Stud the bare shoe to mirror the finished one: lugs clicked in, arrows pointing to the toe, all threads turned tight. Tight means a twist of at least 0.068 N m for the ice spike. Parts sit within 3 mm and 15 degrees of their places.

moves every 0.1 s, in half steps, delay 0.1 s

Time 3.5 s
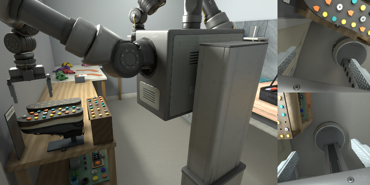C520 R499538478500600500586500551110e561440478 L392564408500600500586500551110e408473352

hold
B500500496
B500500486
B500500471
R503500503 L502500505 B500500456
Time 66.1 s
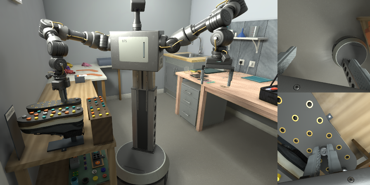C520 R388596479500600500520500598015e361497526 L592564449500600500406500533110e625473496

R500498500498616499500e491512507
R501498498500614500500
R501498498500614500500
R499498497500614500500
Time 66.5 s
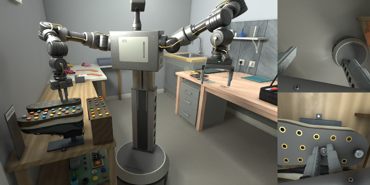C520 R388596479500600500585500553015e360500526 L592564449500600500406500533110e625473496

R499498497498614499500e494512504
R499498497498614499500
R499498497500614500500
R496498498500614500500
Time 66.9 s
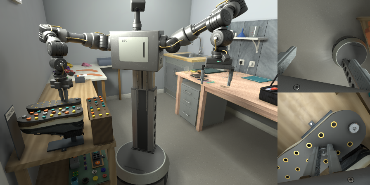C520 R389596479500600500597500476015e359503527 L592564449500600500406500533110e625473496

R496498498498614499500e502494501
R496498498498616499500
R496498498500614500500e499496502
R496498498500614500500e500500500
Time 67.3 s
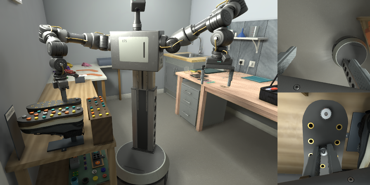C520 R389596479500600500551500414015e358504527 L592564449500600500406500533110e625473496

R496498498500614500500e503492499
R496498498500614500500
R496498500500614500500e496502505
R496498500500614500500e499500502
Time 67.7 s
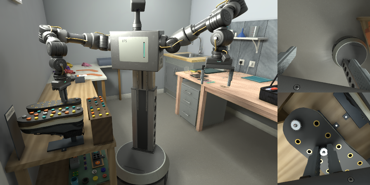C520 R389596479501600500474500404015e358504527 L592564449500600500406500533110e625473496

R496498500500614500500e502490501
R497498501502614501500
R497498501502614501500e501502498
R497498501500614500500e503498497
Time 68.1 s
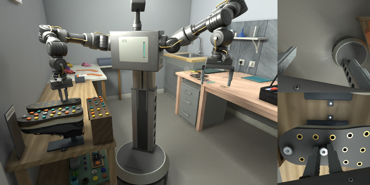C520 R389596479501600500412500452016e358504527 L592564449500600500406500533110e625473496

R497498501500614500500e503492499
R497498501500610500500
R499498502500592500500e500502500
R499498502501566498500
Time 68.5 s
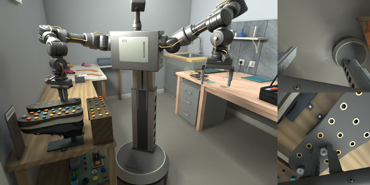C520 R388596479500600499404500527016e358504527 L592564449500600500406500533110e625473496

R499498502501536498500
R499496502500514500500
hold
R499496502500500500500
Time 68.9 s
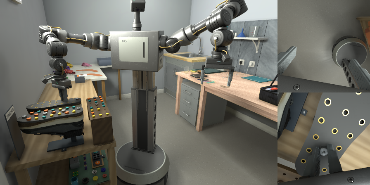C520 R388596479500600499413500549016e358505527 L592564448500600500406500533110e625473496

hold
R499498502500492500510
R499498502500478500509
R499500502500452500500
R500500500500422500500
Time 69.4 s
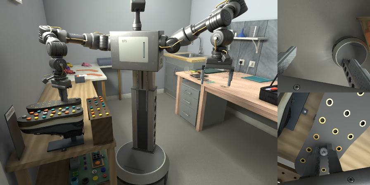C520 R388596479500600499410501543020e358505527 L592564449500600500406500533110e625473497

R500502500500398500500e505482498
R500500500499390502500
R500498500499388502500
R502500501500390500500
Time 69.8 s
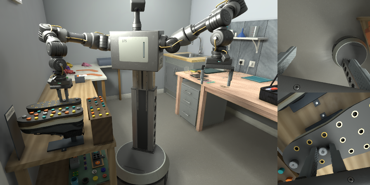C520 R388596479500600499402500481025e359502527 L592564449500600500406500533110e625473496

R500500500500388500500e509484495
R500500500500388500500
R500498500499390502500
R499500502499388502500
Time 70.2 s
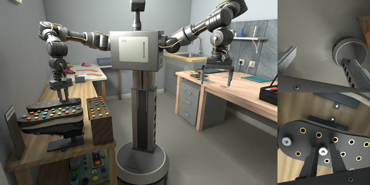C520 R388596479501600500443500418025e360499526 L592564449500600500406500533110e625473496

R500500500500388500500
R500500500500388500500
R500500500500388500500e500498500
R500500500500388500500
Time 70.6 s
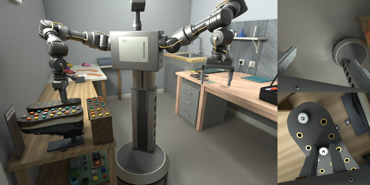C520 R388596479500600500518500402025e361498526 L592564449500600500406500533110e625473496

R499500502500388500500e497504503
R500498500497388501500
R500500500500390500500
R500500500500390500500
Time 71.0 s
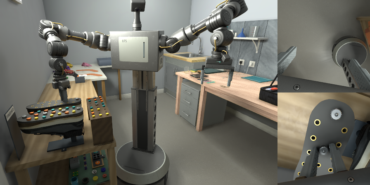C520 R388596479500600500582499443025e361498526 L592564449500600500406500533110e625473496

R500500500500390500500e497506501
R499500502499390502500
R499500502499388502500
R500500500500388500500e497500503
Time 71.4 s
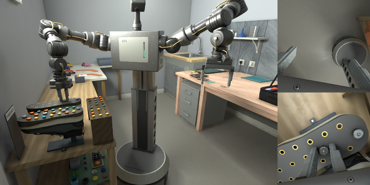C520 R388596479500600500599500517025e361498526 L592564449500600500406500533110e625473497

R500498500500390500500
R500500500500390500500
R500500500500390500500e500500500
R500500500500390500500e495510502
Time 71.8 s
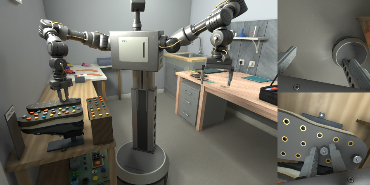C520 R388596479500600500558500582025e361497526 L592564449500600500406500533110e625473496

R500500500500402500500
R500500500500426500500
R499500502500462500483
R500498500500498500500
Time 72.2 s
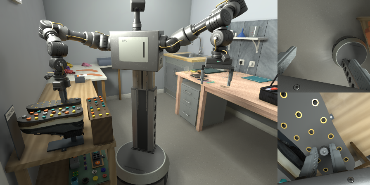C520 R388596479500600500495500600025e361498526 L592564449500600500406500533110e625473496

R500500500500538500500
R500500500500576500500
R500500500500600500500
R500500500500610500500e495512502
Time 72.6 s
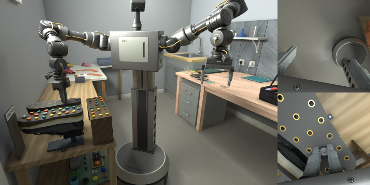C520 R388596479500600500515500599015e360499526 L592564449500600500406500533110e625473496

R500500500500610500500
R500500500500610500500
R500500500500610500500
R498500499498612499500e494512504
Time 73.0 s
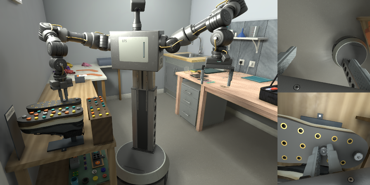C520 R388596479500600500579500561016e359502526 L592564449500600500406500533110e625473496

R498500499500612500500
R498500499500612500500
R498500499500612500500e497510501
R498500499501612498500e503494499
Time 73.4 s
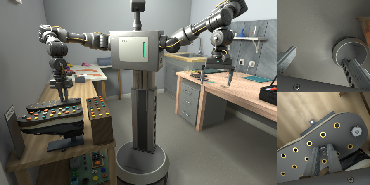C520 R389596479500600500599500488016e358504527 L592564449500600500406500533110e625473496

R500500500501612498500
R499500502500612500500e500502500
R499500502500610500500e500500500
R500500500500612500500e503490499
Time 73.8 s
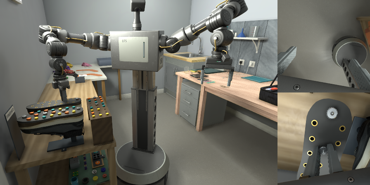C520 R388596479500600500563500422016e358505527 L592564449500600500406500533110e625473496

R500500500501612498500
R500500500501612498500
R500500500498612499500e496502505
R500500500500612500500e502490501
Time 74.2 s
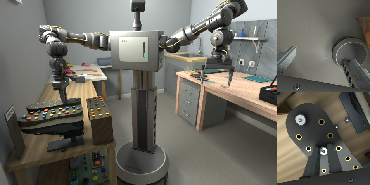C520 R388596479500600500491500400016e358505527 L592564449500600500406500533110e625473496

R501500498500612500500
R501500498500612500500e497506501
R501500498500612500500e497504501
R498500499500612500500e503490499
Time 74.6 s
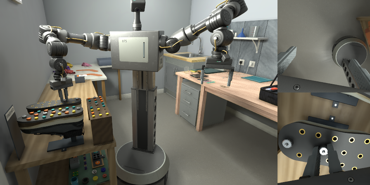C520 R388596479500600500424500435016e358505527 L592564449500600500406500533110e625473496

R497500501500610500500
R497500501500612500500
R498500499500600500500e494512504
R498500499501576498500
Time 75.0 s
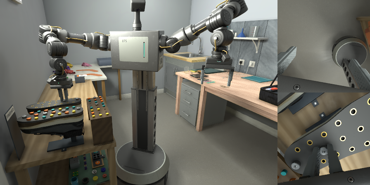C520 R389596479500600500400500507016e358505527 L592564449500600500406500533110e625473496

R499500502500550500500
R499500502500532500500
R499500502500518500500
hold
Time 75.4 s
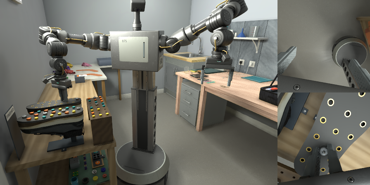C520 R388596479500600500411500545016e358506527 L592564449500600500406500533110e625473496

hold
hold
R499502502500500500510
R497502501500500500509
hold
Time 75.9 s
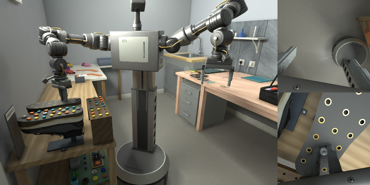C520 R388596479500600500412500548015e358506527 L592564449500600500406500533110e625473496

R500498500
R502492501
R503484499
R502478501e503476503
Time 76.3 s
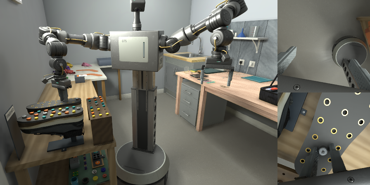C520 R388596479500600500412500548024e358506527 L592564449500600500406500533110e625473496

R503474503500494500500e505466504
R513480510500476500500
R526490520500454500500
R544498534500426500500
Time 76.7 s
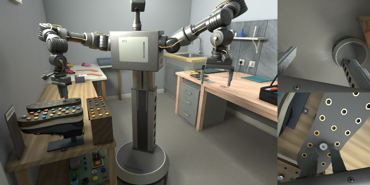C520 R389591480500600500410500543024e358501528 L592564449500600500406500533110e625473496

R557500544500404500500
R564500549500390500500e509482493
R566500550500388500500
R566502550500388500500
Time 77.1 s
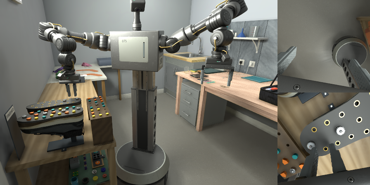C520 R400591488500600499402500482024e359499527 L592564449500600500406500533110e625473496

R566506550500388500500
R566514550500388500500e527500468
R564522549500390500500e534508460
R560526547502398501500e536514457
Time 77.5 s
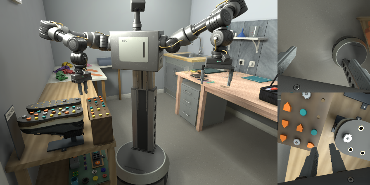C520 R413592498500600499445499417024e363498522 L592564449500600500406500533110e625473496

R556524541502408501500e533518458
R538518527500436500500e526514470
R522512516500462500500
R508506508
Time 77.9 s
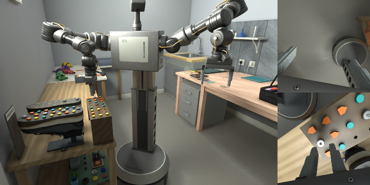C520 R424597506500600500504500400024e370501514 L592564449500600500406500533110e625473496

hold
R499500502501500498500
hold
hold
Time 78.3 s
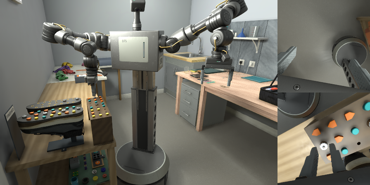C520 R425598507500600500511500401024e371502513 L592564449500600500406500533110e625473496

hold
R498510499
R499520497
R500526500
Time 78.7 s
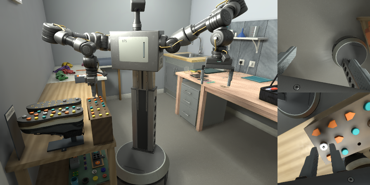C520 R425599507501600500511500401024e371502513 L592564449500600500406500533110e625473496

R500522500
R500516500
R500508500499500502476
R500504500
